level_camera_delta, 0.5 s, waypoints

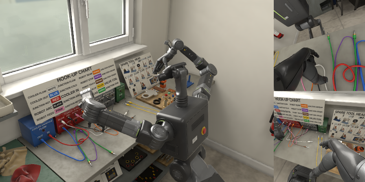R 178 643 1504, -15 79 -60, -70 34 62, 96, tips 15 -12 123, 21 106 124, 4 106 125, -13 107 122, -28 104 102. L -236 905 1189, -20 98 -8, -93 -17 32, 54, tips 15 0 124, 15 -94 125, 6 -44 75, -10 -40 66, -21 -39 60. Base. Camera 974, 1 47 88, 100 -2 0

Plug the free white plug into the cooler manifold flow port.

R500500500t500500500 L495504496500434503499t501500500i500501500m500500500r500500500l501500500 B500500500
